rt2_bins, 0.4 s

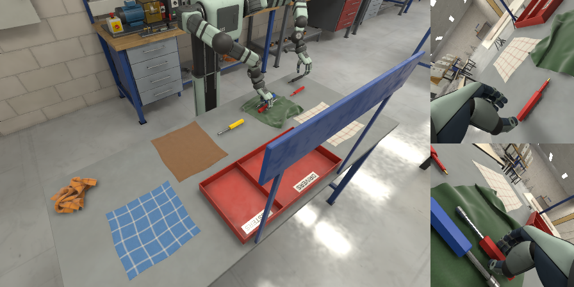R 476 18 22, 0 0 -100, 98 18 0, 26, tips 12 20 105, 18 59 105, 3 58 105, -10 59 102. L 444 332 112, 0 0 -100, -100 -4 0, 30, tips 13 -18 105, 17 -60 105, 4 -61 105, -11 -61 102. Base. Camera 1146 -794 770, -57 39 -72, 58 82 -1

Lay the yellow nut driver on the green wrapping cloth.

0 128 129 143 128 128 128 174 128 128 128 128 128 128 128 128 128 128 128 128 128 128 128 128 128 128 161 128 128 128 128 128 128 128 128 128 128 128 128 128 128 128
